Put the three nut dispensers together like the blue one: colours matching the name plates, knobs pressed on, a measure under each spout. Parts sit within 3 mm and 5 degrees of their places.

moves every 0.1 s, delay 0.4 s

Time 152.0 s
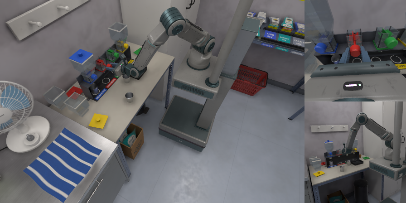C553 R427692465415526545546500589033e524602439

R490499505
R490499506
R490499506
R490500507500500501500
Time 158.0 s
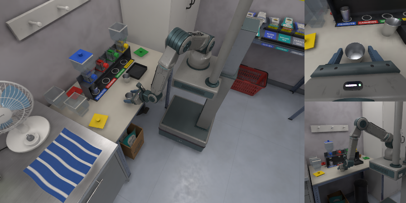C553 R460727428422550538543500590080e532614420

hold
R497487503500501500490
R492477509
R480480525
R468491539
R460499547500501500500e478502518
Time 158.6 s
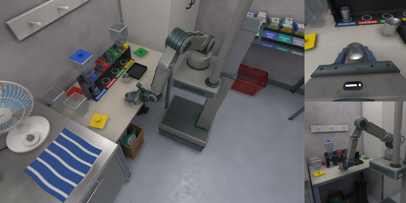C553 R460727428422550538543500590054e532614420

R459501548e477506518
R461501546500501500500
R463502543500501500500
R467502536
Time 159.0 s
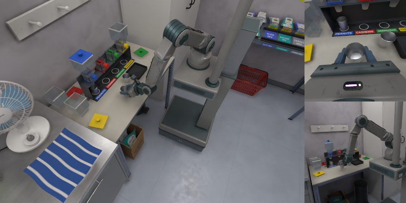C553 R450720440423550538544500590054e529608427

R470503529
R471504523
R472505519500501500500
R476504514
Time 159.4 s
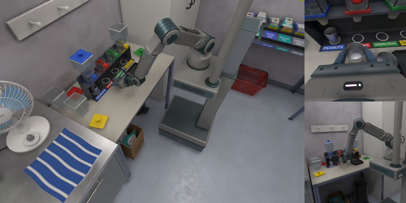C553 R433721459423550540546500589054e519611435

R481504510
R487502507
R493501504
R497500502
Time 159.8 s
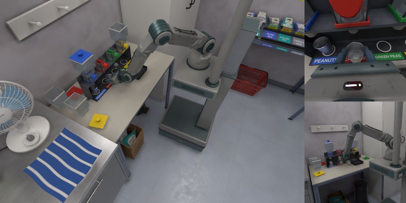C553 R421723469424550541547500588054e511616441

R499500501
hold
R500500500
hold
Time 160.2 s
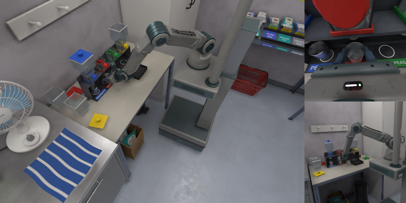C553 R416724471424550540547500589054e508619444

hold
R494501503
R488502506
R487503507
R491504505
R496503502
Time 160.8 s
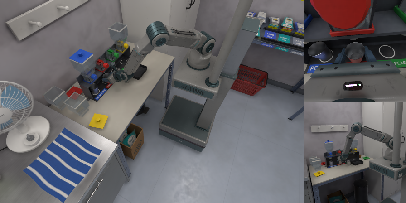C553 R416724471423550540547500589054e508620444

R499502501
hold
hold
R500500500500500501518
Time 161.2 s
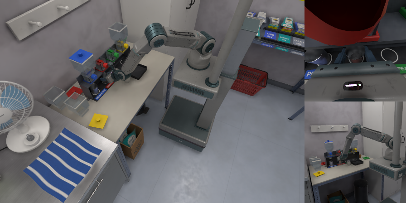C553 R411725474424550540547500588054e506623445

hold
hold
hold
R502499499
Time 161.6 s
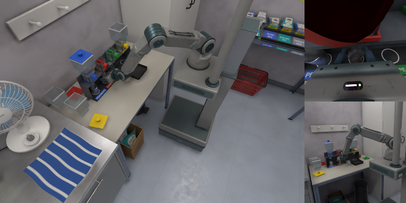C553 R411726474423550540547500589054e505623446

R513496494
R526492487
R535489483500499499500
R539488484500497499508
R541486493499491498500
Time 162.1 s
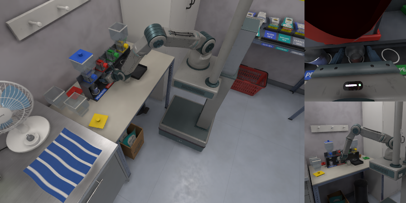C553 R411726474423549540547500589072e505623445

R543485503499484497500
R543484511499479497500
R541485513499476499500
R537486512500478501500
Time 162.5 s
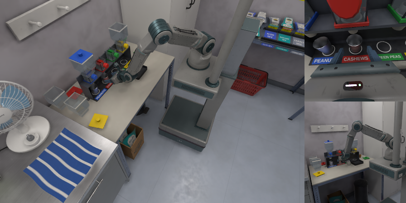C553 R424722467423550539545500590080e512614442

R533488510500481501500
R524491507500485502500
R516494505499490502500
R509496503500495501500
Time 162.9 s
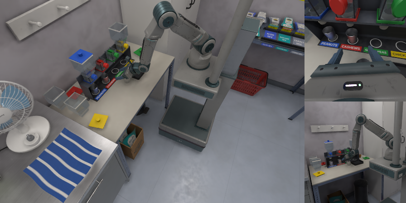C553 R442715470416553515518500598080e517599455

R505497502500497501500
R503499501
R501500502500499500500
hold
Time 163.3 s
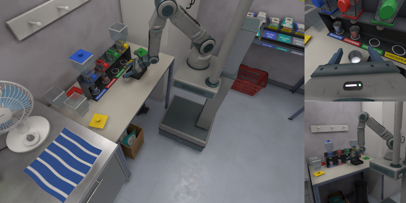C553 R453711473414551496496500600080e518594466

hold
hold
R496513498
R492525495
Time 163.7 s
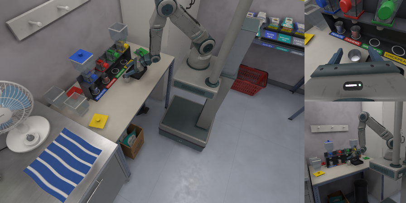C553 R455710474414550493492500600080e518594468

R491529495
R493525497
R495522500
R495520500
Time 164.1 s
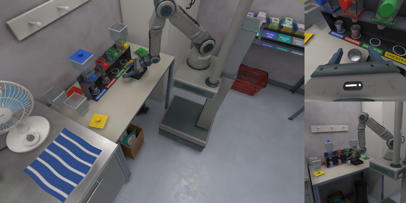C553 R454714473414550493492500600080e516595467

R497513500
R499506500
hold
hold
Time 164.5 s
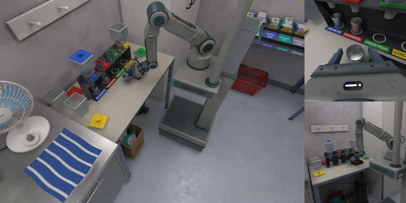C553 R451724472414550493492500600080e508606465

R500499500500500500467
hold
hold
hold
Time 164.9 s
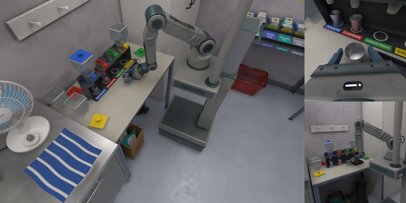C553 R450727472414550493492500600080e505610465

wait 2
R497488502500502500490
R492478504500505499500e516478498
R482480509500509497500e515480497
R473490514500514497500e508491495
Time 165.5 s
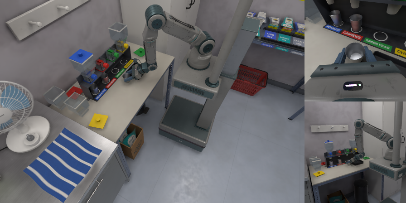C553 R450727472414550493492500600054e505610465

R469497518500518497500e503500491
R474500520500520498500e501506486
R487501522500521499500e501508481
R500502524501522501500
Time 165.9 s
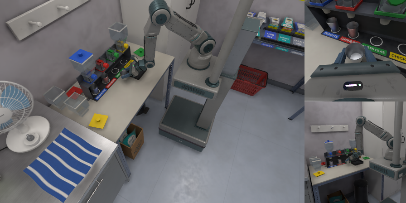C553 R445720475415552502502500600054e510603464

R510502524501521503500
R512503523502518503500
R499505523502513502500
R484506521501508502500
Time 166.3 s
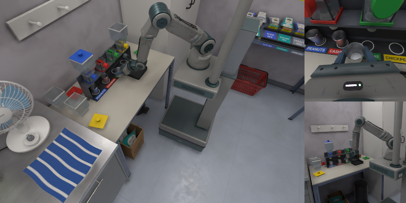C553 R436720484420554526531500595054e511605459

R479506517
R483505512
R488502507
R492501504
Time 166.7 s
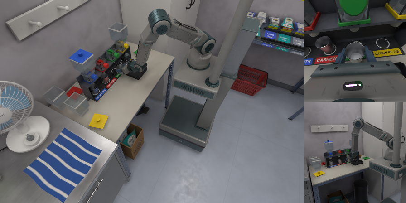C553 R437722493427551545552500585054e510609453

R496501502
hold
R499500500
hold
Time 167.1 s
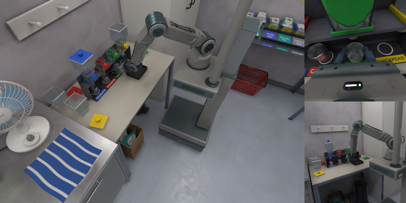C553 R430724498427550546554500584054e506613455

hold
hold
R495500504
R489502507
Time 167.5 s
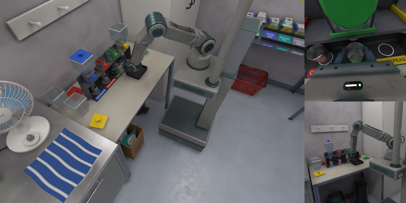C553 R429724498427550546553500585054e506614455

R488503507
R491504505
R496503503
R498502501
hold
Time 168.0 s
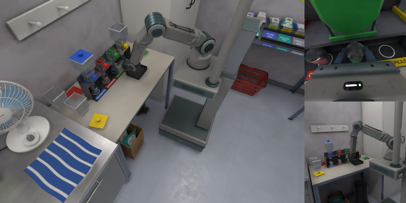C553 R427724500427550546554500584054e505615456

hold
R501500500
hold
hold
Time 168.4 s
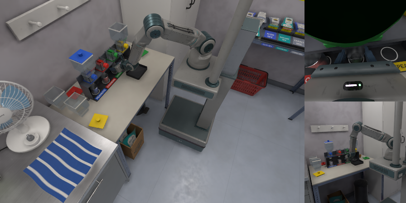C553 R425726501427550546553500585054e503617457

hold
R501499500
R502498500
R502499500
R501501500
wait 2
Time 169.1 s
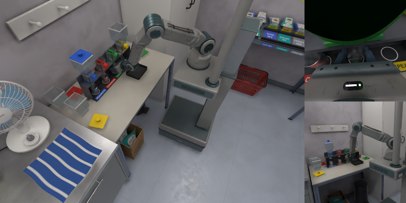C553 R425726501427550546553500585054e503617457

hold
R500500501500500501518
hold
hold
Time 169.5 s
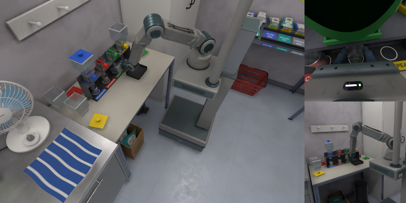C553 R425726501427550546553500585054e503617457

hold
R506498496
R517495490
R528491484
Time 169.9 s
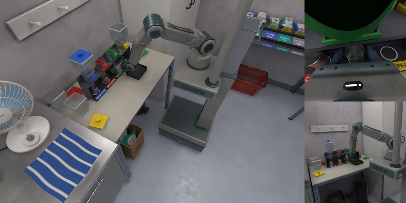C553 R425726501426549546553500585072e503617457

R534489481
R538486480500500499508
R542482480
R543484495500500500500
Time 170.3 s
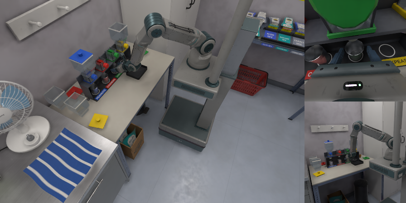C553 R430724499426549546553501585072e505615456

R542491521500499500500
R539499542500498500500
R536504551500497500500
R534506552500497500500
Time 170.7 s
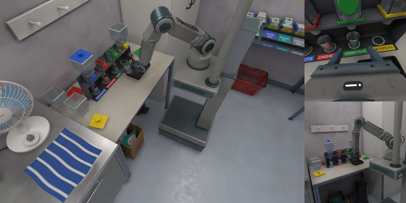C553 R447718490426550546553500585080e513606451

R532507553500497500500
R529506554500498500500e481513541
R525503556500498500500e485512545
R515497557500497500500e493505547
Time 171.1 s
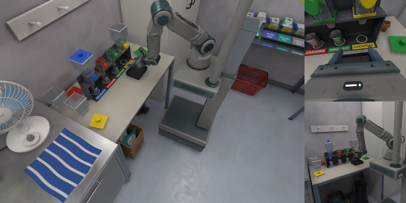C553 R463717507425550543550500587080e512602460

R503490558500497500500e502495546
R488481553e512485536
R473473544500498500500e518478523
R462471536
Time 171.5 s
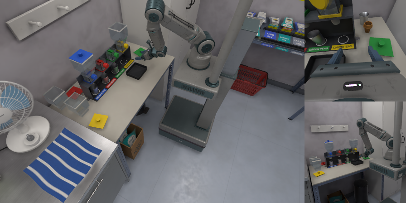C553 R475719531423550541547500588080e505607478

R454474531
R449481528
R446490526e495508507
R448501522e487518507
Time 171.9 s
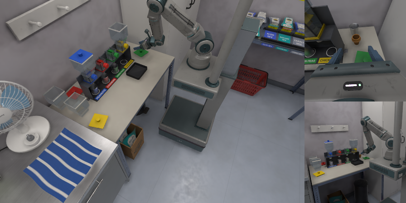C553 R467710552422550538544500590080e509602494

R453509517e483523508
R463512512500499500500e484522507
R475512508e488519505
R484510504500500500500e492514503
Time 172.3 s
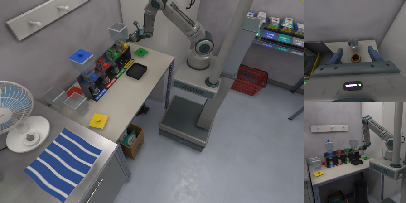C553 R446704564422550538544500590080e511599498

R491507501
R495503500
R497502500
hold
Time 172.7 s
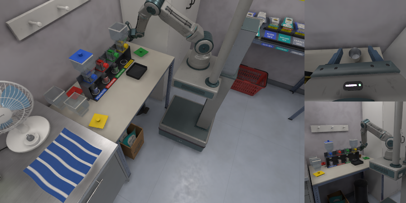C553 R432709569422550537543500590080e505608501

hold
hold
R497510502
R493520503
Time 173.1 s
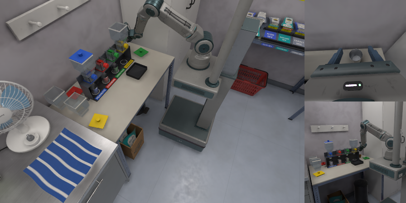C553 R429710569422550537543500590080e504611501

R491524503
R493521502
R495519502
R496518502500501500500
R496516502
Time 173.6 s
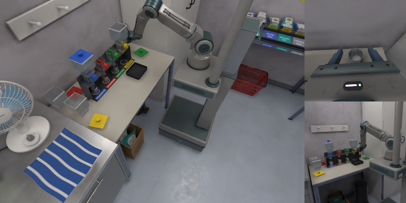C553 R428714570422550537543500590080e502614502

R497515501
R498510502
R499505501
hold
